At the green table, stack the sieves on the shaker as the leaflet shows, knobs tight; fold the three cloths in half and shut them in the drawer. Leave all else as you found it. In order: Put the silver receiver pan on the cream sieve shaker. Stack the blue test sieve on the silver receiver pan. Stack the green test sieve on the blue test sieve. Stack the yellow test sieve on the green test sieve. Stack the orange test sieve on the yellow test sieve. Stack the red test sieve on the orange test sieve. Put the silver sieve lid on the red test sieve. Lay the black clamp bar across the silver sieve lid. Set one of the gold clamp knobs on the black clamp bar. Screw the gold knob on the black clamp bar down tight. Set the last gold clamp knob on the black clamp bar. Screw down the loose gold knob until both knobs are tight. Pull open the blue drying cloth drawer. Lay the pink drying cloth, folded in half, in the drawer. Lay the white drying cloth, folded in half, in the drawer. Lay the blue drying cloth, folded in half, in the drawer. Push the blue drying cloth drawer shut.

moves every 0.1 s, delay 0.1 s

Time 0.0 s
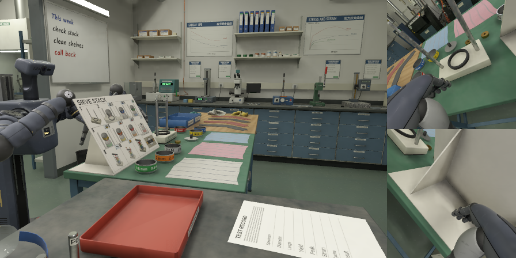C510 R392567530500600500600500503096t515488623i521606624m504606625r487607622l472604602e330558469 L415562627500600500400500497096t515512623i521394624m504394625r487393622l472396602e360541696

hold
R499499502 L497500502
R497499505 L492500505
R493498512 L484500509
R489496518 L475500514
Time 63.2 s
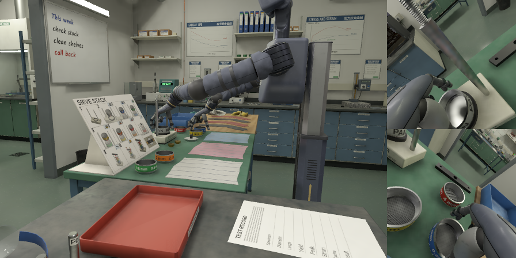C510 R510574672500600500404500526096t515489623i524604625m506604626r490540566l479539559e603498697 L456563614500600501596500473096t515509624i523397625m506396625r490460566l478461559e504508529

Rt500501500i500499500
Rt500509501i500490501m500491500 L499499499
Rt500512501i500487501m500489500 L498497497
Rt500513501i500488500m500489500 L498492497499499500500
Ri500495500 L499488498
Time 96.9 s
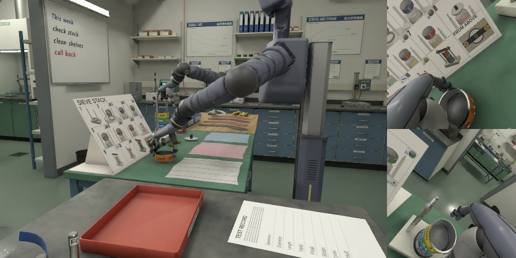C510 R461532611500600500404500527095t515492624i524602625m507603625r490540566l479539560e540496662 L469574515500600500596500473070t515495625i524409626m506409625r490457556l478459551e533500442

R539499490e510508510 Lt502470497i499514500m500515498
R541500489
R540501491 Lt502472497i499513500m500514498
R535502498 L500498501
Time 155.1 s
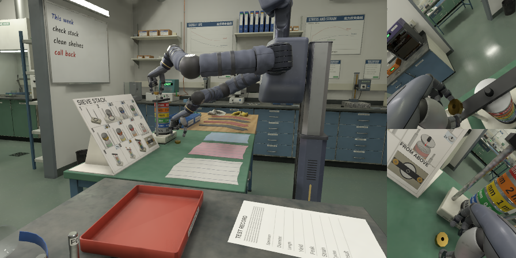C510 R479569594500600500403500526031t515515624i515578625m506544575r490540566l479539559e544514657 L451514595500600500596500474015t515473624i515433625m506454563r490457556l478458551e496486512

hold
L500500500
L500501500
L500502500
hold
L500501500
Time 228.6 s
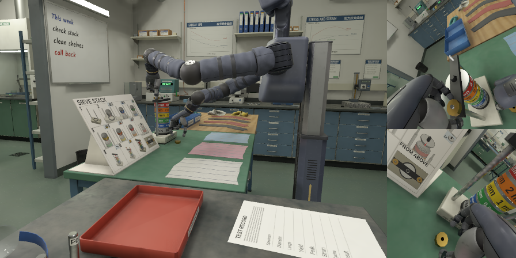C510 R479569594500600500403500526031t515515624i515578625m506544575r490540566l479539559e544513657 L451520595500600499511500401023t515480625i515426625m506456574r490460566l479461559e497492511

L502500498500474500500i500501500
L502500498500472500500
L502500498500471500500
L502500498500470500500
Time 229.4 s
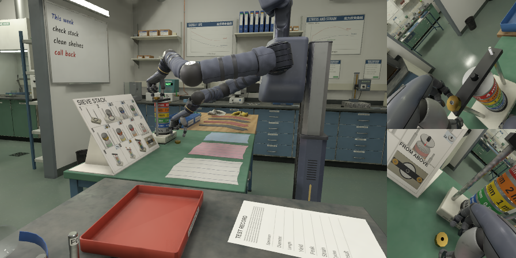C510 R479569594500600500403500526031t515515624i515578625m506544575r490540566l479539559e545513657 L452520593500600500583500444024t515480625i515424626m506456574r490460566l479461559e497493505

L501499499500470500500i500506500
L501499500500471500500
L501500500500471500500i501504499
L501500501500470500500
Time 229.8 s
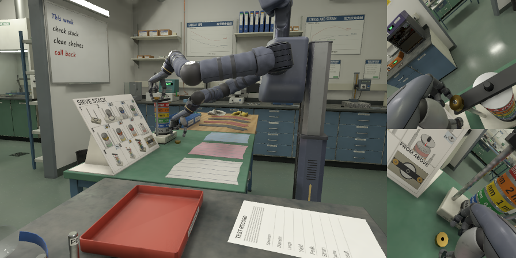C510 R479569594500600500403500526031t515515624i515578625m506544575r490540566l479539559e544513657 L452520593501600500599499486023t515480625i515428626m506456574r490460566l479461559e497493512

L501500501499470500500
L500500501499471500500
L500500501500474500500i499499500
L500500500500484500500i499498501
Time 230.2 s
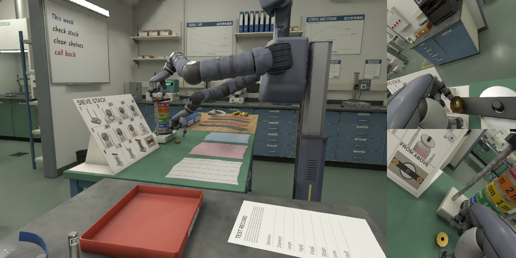C510 R479569594500600500403500526031t515515624i515578625m506544575r490540566l479539559e544513657 L452520593501600500595499531021t515480625i516430625m506456574r490460566l479461559e498492524

hold
Li500498500
hold
L500499500
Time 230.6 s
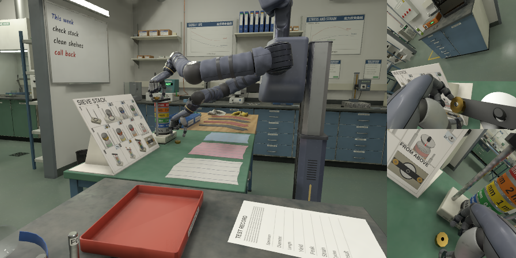C510 R479569594500600500403500526031t515515624i515578625m506544575r490540566l479539559e544513657 L452520593501600500592499540023t515480625i515427626m506456574r490460566l479461559e499491528

hold
hold
hold
Lt500494500i500505500
hold
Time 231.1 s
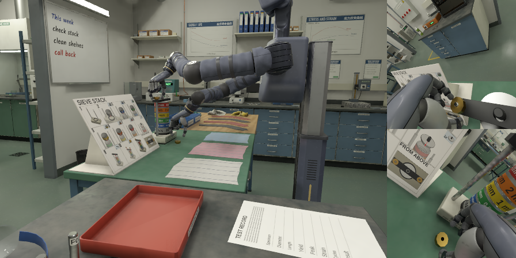C510 R479569594500600500403500526031t515515624i515578625m506544575r490540566l479539559e544513657 L452520593501600500592499539023t515479625i515427625m506456574r490460566l479461559e499491528

Lt500494500i500505500
Lt500495500i500505500
Lt500495500i500505500
Lt499500500i500505500
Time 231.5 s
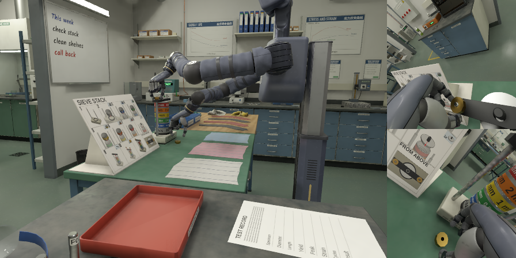C510 R479569594500600500403500526031t515515624i515578625m506544575r490540566l479539559e544513657 L452520593501600500592499539013t515473625i515433626m506456574r490460566l479461559e499491528

Lt500495499i500505499
Lt501487496i502512496m500500498r500500498l500499498
Lt502480493i503519493m500500497r500500497l501500497
Lt502478493i503520493m500500497l501499497
Lt502478493i503521493m500500497r500500497l501499497
Lm500500497r500500497
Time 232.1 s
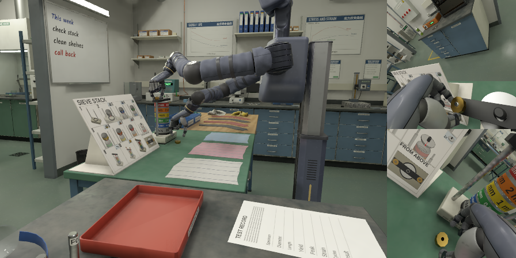C510 R479569594500600500403500526031t515515624i515578625m506544575r490540566l479539559e544513657 L452520593501600500592499540009t515470624i515436625m506456571r490460563l479460556e499491528

Lt502477492i504522492m500500497l500500498
Lm500500497r500500497l500500498
Lm500500497l500500498
L500500500m500500497r500499497l500499498
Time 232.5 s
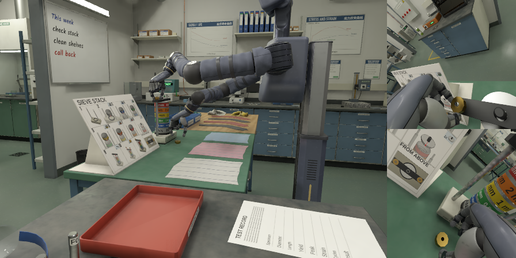C510 R479569594500600500403500526031t515515624i515578625m506544575r490540566l479539559e544513657 L452520593501600500592499540009t515470624i515436625m507456567r490460559l479460554e499491528

hold
Lm500499497r500499498l500499498
hold
hold
L500500501500504500500r499499499
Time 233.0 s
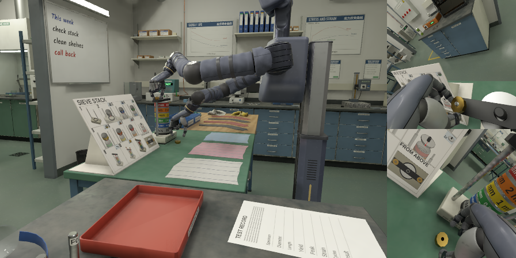C510 R479569594500600500403500526031t515515624i515578625m506544575r490540566l479539559e544513657 L452520593501600500592499540009t515470624i515436625m507455563r490458557l478459551e499491528

L500500501500517500500
L500500500500530500500
L500500499500535500500
L501500502501537500500
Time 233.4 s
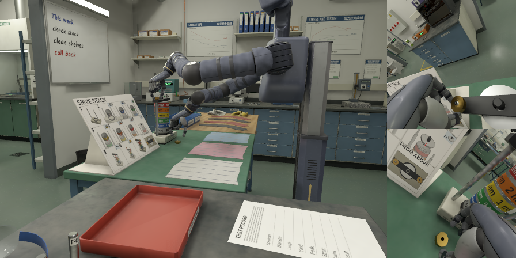C510 R479569594500600500403500526031t515515624i515578625m506544575r490540566l479539559e544513657 L452520592500600499599500517005t514466623i515437625m507455563r490458556l478459551e498493521

L502499503501537500500t504484494i504522491r500499500
L503499503500537499500t504488496i503519493
L503499504500537499500
R502499502 L503499505501537500500i503518493
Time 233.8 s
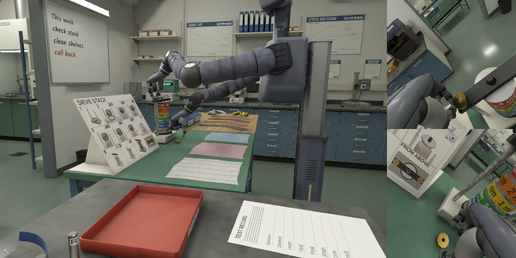C510 R478570593500600500403500526031t515515624i515578625m506544575r490540566l479539559e544513657 L450521590500600499593499464000t514454619i516442624m507455563r490457556l478459551e497495508

L502499505501537500500t503492497i503519493
L503499506501536499500t503493497
L502499507501534499500
L502499508501533500500t503491496i504518492
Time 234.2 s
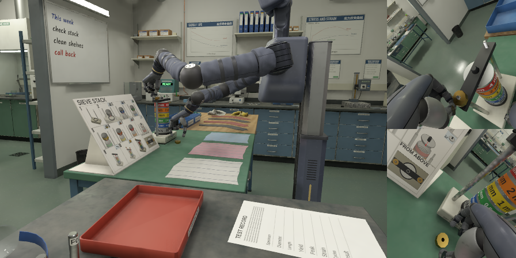C510 R478570594500600500403500526031t515515624i515578625m506544575r490540566l479539559e545513657 L448521590500600499561499421000t515452619i516445624m507455563r490457556l478459551e498495504

L504499509500530500500t503490496
R501499501 L504499510500527499500
L502499502500498500500t501506505i500500502m500501512r500503510l501502509
Lt501506504
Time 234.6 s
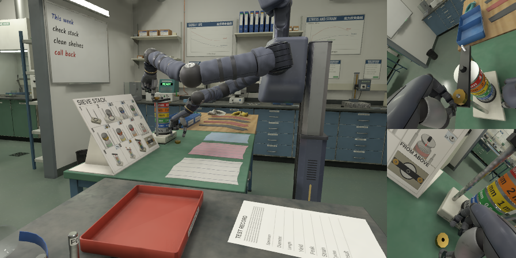C510 R478570593500600500403501526031t515515624i515578625m506544575r490540566l479539559e544513657 L446521591500600499522499402000t514454620i516446624m507455563r490457556l478459551e497494509

Lt501503503i500502501
Lt501500500i501506499l500500502
Lt501489497i502515495m500500498r500499499l500500499
R501500500 L501500501500500500500t502483494i504521492m500500497r500500498
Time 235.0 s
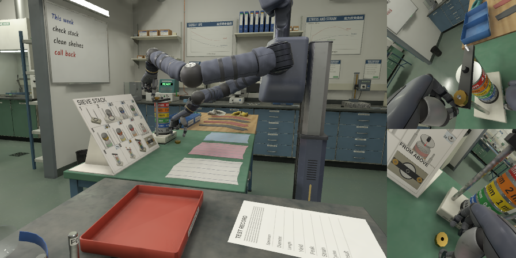C510 R478569594500600500403500526031t515515624i515578625m506544575r490540566l479539559e545513657 L446520591499600499533500406000t515458624i516443627m507456574r490460566l479461560e497494507

Lt501491496i502513494l500500498
Lt500508500i500497499m500500501r500501500l501500500
Lt500520501i499484500m499500502r500500502l500500501
Lt500523501i499482500m499500502
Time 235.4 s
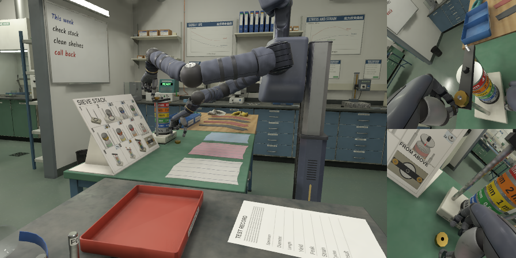C510 R479569594500600500403500526031t515515624i515578625m506544575r490540566l479539559e544513657 L446520591499600500533500406000t515457623i516445625m507456572r490460564l479461558e497494507

L501499500i499482500l500500501
Li499492500m500500501
L500500500i500498500
hold
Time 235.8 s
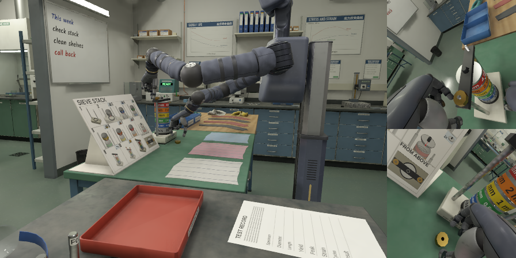C510 R479569594500600500403500526031t515515624i515578625m506544575r490540566l479539559e544513657 L447520591499600499533500406023t515479624i515426625m506456574r490460566l479461559e497494507

hold
Li500501500
hold
R500500501
hold
L500500500500499500500
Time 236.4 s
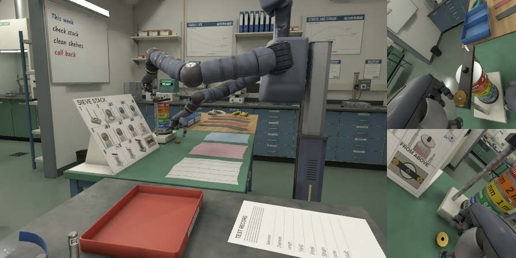C510 R479569594500600500403500526031t515515624i515578625m506544575r490540566l479539559e544513657 L447520591499600499533500406023t515480624i515426626m506456574r490460566l479461559e497494507

L500500500500490500500
L500500500500478500500
L501500500500471500500
L501499500500470500500
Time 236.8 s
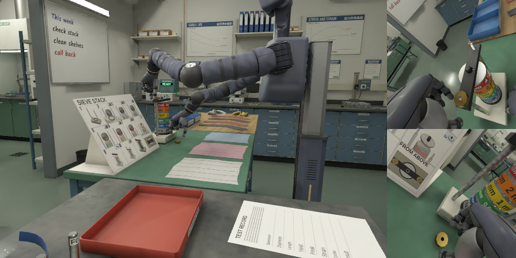C510 R479569594500600500403500526031t515515624i515578625m506544575r490540566l479539559e545513657 L446520591499600499549500413023t515480624i515426626m506456574r490460566l479461559e497495505

L500499501500470500500
L500500501500470500500
L500500500500470500500
L500499500500469500500
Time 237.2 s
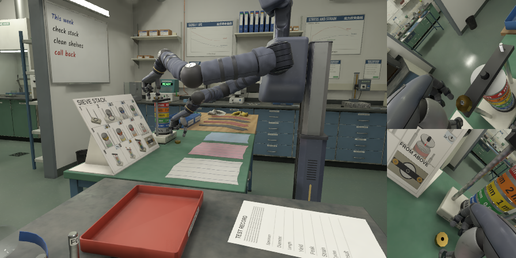C510 R479569594500600500403500526031t515515624i515578625m506544575r490540566l479539559e545513657 L447520591500600499583500444023t515480624i515426626m506456574r490460566l479461559e497495507

L501500501499470500500
L501500501499480500500
hold
hold
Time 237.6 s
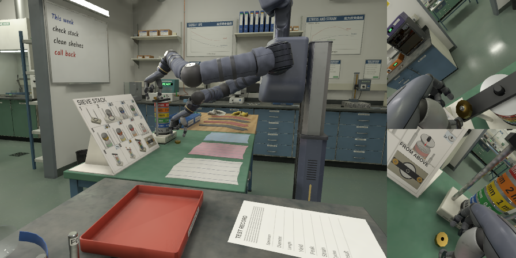C510 R479569594500600500403500526031t515515624i515578625m506544575r490540566l479539559e544513657 L447520592500600498598500481023t515480624i515426626m506456574r490460566l479461559e497494514

hold
hold
hold
hold
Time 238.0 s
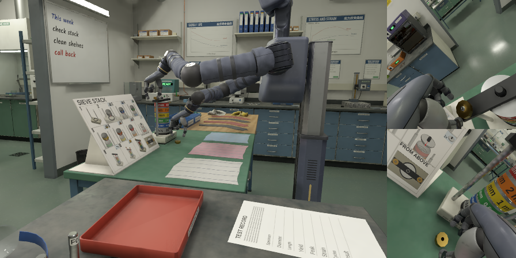C510 R479569594500600500403500526031t515515624i515578625m506544575r490540566l479539559e544513657 L447520591500600498598499482023t515480624i515426626m506456574r490460566l479461559e497494514

hold
hold
Lt500496500i499505500
hold
Lt500496500i500506500
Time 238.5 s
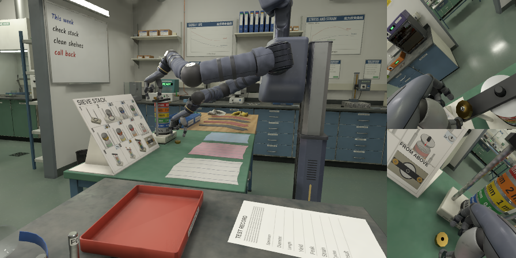C510 R479569594500600500403500526031t515515624i515578625m506544575r490540566l479539559e545513657 L447520591500600498598499481021t515478624i515429626m506456574r490460566l479461559e497494514

Lt500501500i500506500
Li500506500
Li500506500
Li501507500
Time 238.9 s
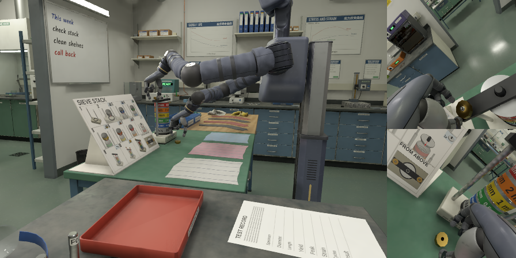C510 R479569594500600500403500526031t515515624i515578625m506544575r490540566l479539559e545513657 L447520591500600498598499481017t514478624i515435626m506456574r490460566l479461559e497494514

L500500500i501507500
Li501507499
Li501507499
Li501506500
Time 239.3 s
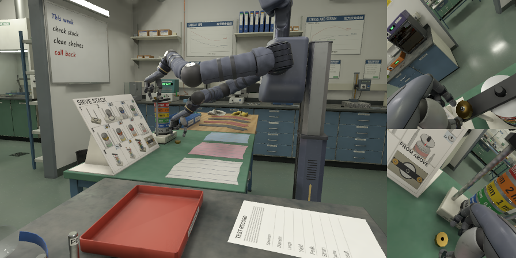C510 R479569594500600500403500526031t515515624i515578625m506544575r490540566l479539559e545513657 L447520591500600498598499481013t514478624i516444625m506456574r490460566l479461559e497494514

Li500504500
Lt501496500i500502499
Lt501488498i501508496m500500498r500500498l500500499
Lt500493500i500501500m500501500r501500500l501500500
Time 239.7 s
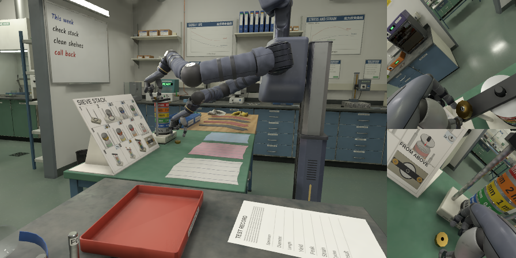C510 R479569594500600500403500526031t515515624i515578625m506544575r490540566l479539559e545513657 L447520591500600498598499481009t515477624i517450625m506456574r490460566l479461559e497494514

Lt501493499i501503499m500500499r500500499
Lt502487497i502510496m500500497r500499498l500500498
Lt503478493i504519490m500500497r500500497l500500497
Lm500500497r500500497
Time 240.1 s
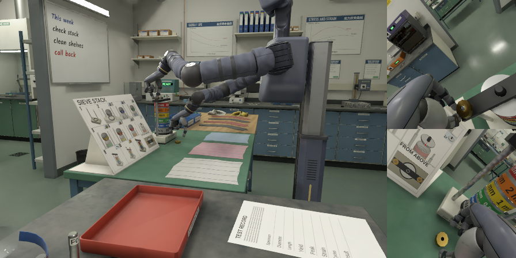C510 R479569594500600500403500526031t515515624i515578625m506544575r490540566l479539559e544513657 L447520591500600498598499481000t513469623i518455623m506456572r490459564l479461558e497494514

Lt503484495i503517492m500500497r500500497l501499498
Lm500500497r500500497l501499498
R501499500 Lt504486495i503517491m500500497r500500497l501499498
Lt505483494i504519489m500500497r500500497l500500498
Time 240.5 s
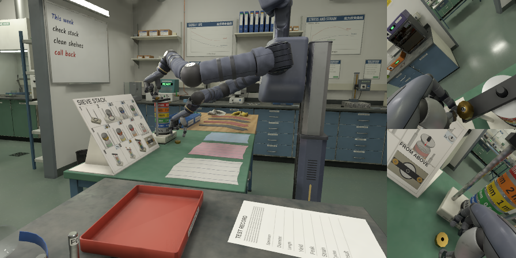C510 R478569594500600500403500526031t515515624i515578625m506544575r490540566l479539559e544513657 L446520591500600498598500482000t512462622i518457623m506456568r490460561l479460555e497494514

Lm500500497l500500498
L501499500m500500497r500499498l500500498
Lt507483494r500499498l500499498
Lm500499498
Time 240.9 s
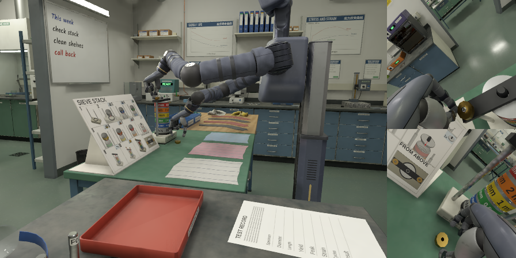C510 R478569594500600500403500526031t515515624i515578625m506544575r490540566l479539559e544513657 L446520591500600498598499482000t510462622i518458622m506456564r490459558l479460552e497494514

Li504517490r499499499
Ll500499499
hold
Lt507492498i502507496m500500502r500500501l500500501
Lt506510502i498482504m500500506r500500502l501503503
Lt505523503i497467503m500501510r500501505l501502507
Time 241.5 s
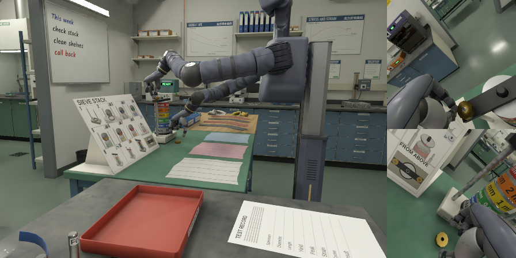C510 R479569594500600500403500526031t515515624i515578625m506544575r490540566l479539559e544513657 L446520591500600498598499481000t510462622i518456623m506455564r490458557l478459552e497494514

L501500500t504524502i497467502m500501508r500501505l500501504
Lt502518501i499478500m500501504l500500503
Lm500500502r500500502l500500502
Lt500502500r500500502
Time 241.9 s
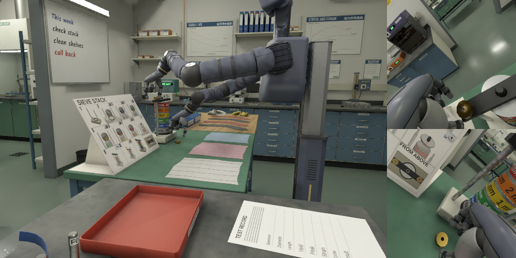C510 R479569594500600500403500526031t515515624i515578625m506544575r490540566l479539559e545513657 L446520591500600498598499481031t515486624i515422626m506457573r490459562l478461557e497494514

Lt500499500r500500502l500500502
Lt500499500r500500502
Lr500500502l501500501
L501500499
L502500498
L502500498
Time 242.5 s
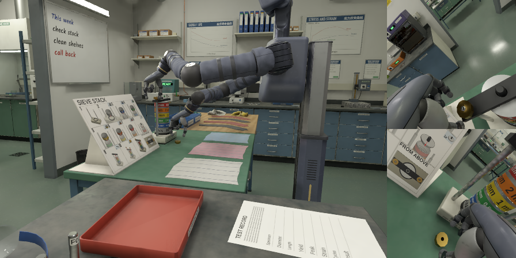C510 R479569594500600500403500526031t515515624i515578625m506544575r490540566l479539559e544513657 L447520591500600498598499481032t515486624i515421626m506456574r490459566l479461559e497494514

L502499498
L502500498
L502500499
L502500499
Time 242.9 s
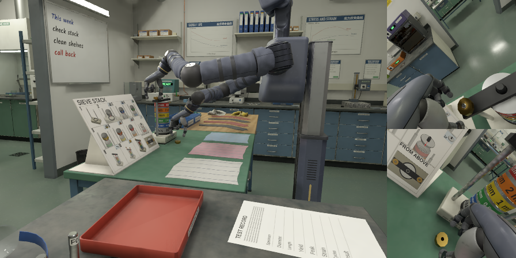C510 R479569594500600500403500526031t515515624i515578625m506544575r490540566l479539559e544513657 L447520590500600498598500481032t515486624i515421626m506456574r490459566l479461560e497494512

hold
hold
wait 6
L501499501
L502499502
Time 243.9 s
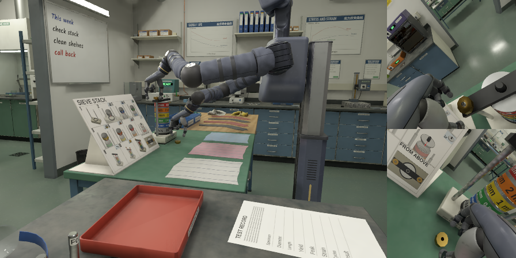C510 R479569594500600500403500526031t515515624i515578625m506544575r490540566l479539559e544513657 L448520590500600498598499481032t515486624i515421626m506456574r490459566l479461560e497494512

L503500504500501500500
L504500506501502500500
L504500507501503500500
L504500506
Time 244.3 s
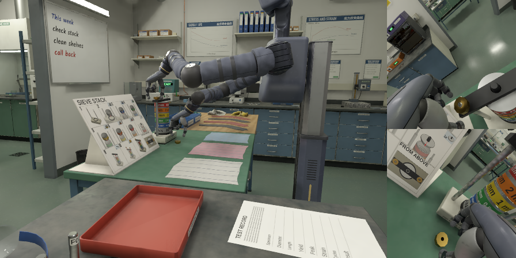C510 R479569594500600500403500526031t515515624i515578625m506544575r490540566l479539559e544513657 L449520592500600499598500479032t515486624i515421626m506456574r490459566l479461560e497495513

L503500506501502500500
L503499506501502500500
L503499505
L502500503500501500500
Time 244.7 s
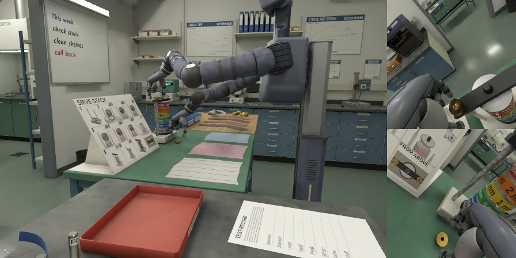C510 R479569594500600500403500526031t515515624i515578625m506544575r490540566l479539559e544513657 L451520595500600500597500476032t515486624i515421626m506456574r490459566l479461560e498495514

hold
L500500500
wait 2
Lt500496500i500504500
Lt500488500i500512500
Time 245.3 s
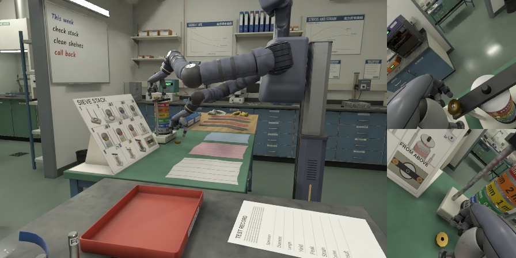C510 R479569594500600500403500526031t515515624i515578625m506544575r490540566l479539559e544513657 L451520595500600500597500476032t515486624i515421626m506456574r490459566l479461560e498495515

Lt500488500i500512500
Lt500489500i500513500
Lt500490500i500504500
Lt500497499i501507498
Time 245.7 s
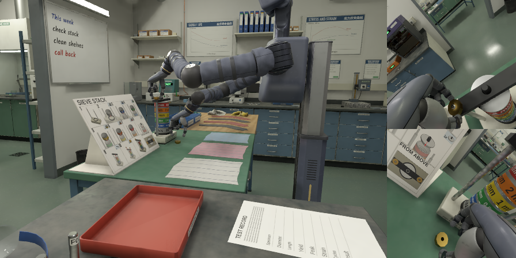C510 R479569594500600500403500526031t515515624i515578625m506544575r490540566l479539559e544513657 L451520595500600500597500476016t515475625i515432626m506456574r490459566l479461560e498495515

Lt501487496i502517495m500500498r500500498l500500498
Lt502477492i504527490m500500497r500500497
Lt503474491i505529489m500500497l501500497
Lt503472490i505529489m500500497r500500497
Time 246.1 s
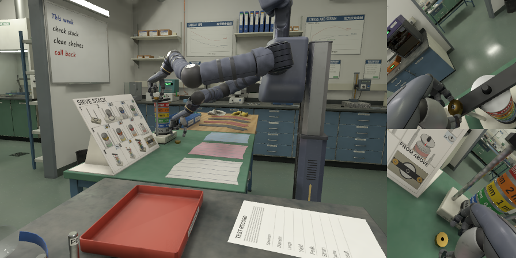C510 R478569594500600500403500526031t515515624i515578625m506544575r490540566l479539559e544513657 L451520595500600500597500476014t515474624i515434625m506456572r490459563l479461558e498495515

Lm500500497r500500497l501500498
Li502530488m500500497l500500498
Lm500500497r500500497l500500498
hold
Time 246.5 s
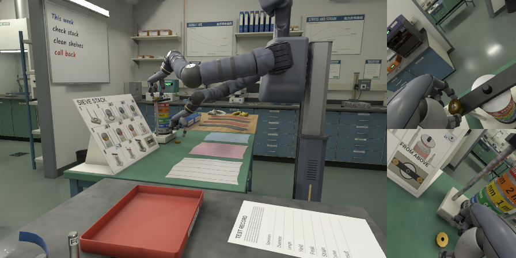C510 R479569594500600500403500526031t515515624i515578625m506544575r490540566l479539559e544513657 L451520595500600500597500476013t515473624i522434626m506456568r490460561l479461555e498495515

Lt505473490i498529488m500500497r500499497l500499498
hold
Lt506476492i499526490m500500497r500499498l500499498
L500499498500500500500t508472490i503529488m500499498l500499498
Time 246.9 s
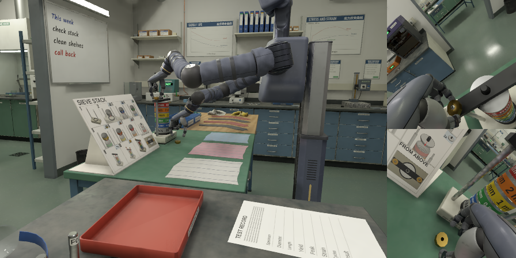C510 R479569594500600500403500526031t515515624i515578625m506544575r490540566l479539559e545513657 L451520596500600500597500475013t512473624i516434626m506456565r490459558l479460553e498495515

L500499497500503500500t510472490i505528489m500499498r500499499
L501499498500505500500i502529489l500499499
L501499501500506500500i493529487r499499499
L499500500500499500500
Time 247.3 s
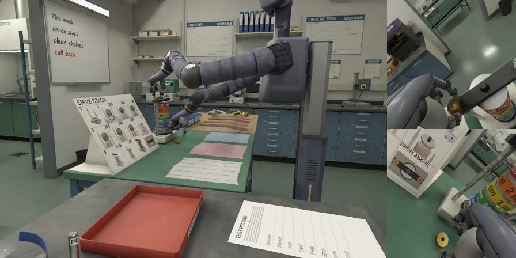C510 R479569594500600500403500526031t515515624i515578625m506544575r490540566l479539559e544513657 L452520596500600501595500470010t516471624i525436626m506455563r490458556l478458551e498495514

Lt505478491i501527488
R500499495 L498499487t496487495r500499500
L501498486499498500500t495497499i504519491
hold
